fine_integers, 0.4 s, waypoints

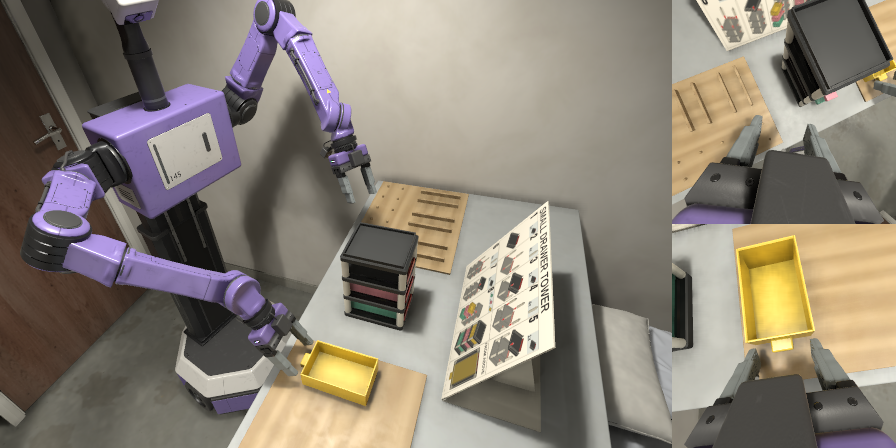R 634 -186 47, 55 14 -82, 25 -97 0, 72. L 559 199 238, 45 -16 -88, -34 -94 0, 60. Base. Camera 1047 -519 821, -50 61 -62, 81 59 -7
63428,-18609,4659,-29059,-3678,-9017,7211,55885,19874,23823,29205,-5160,7427,6019,0,0,0

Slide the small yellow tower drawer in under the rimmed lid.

64479,-18323,3140,-29129,-3719,-8945,7211,55938,19823,23805,29193,-5155,7418,6019,12,0,-5
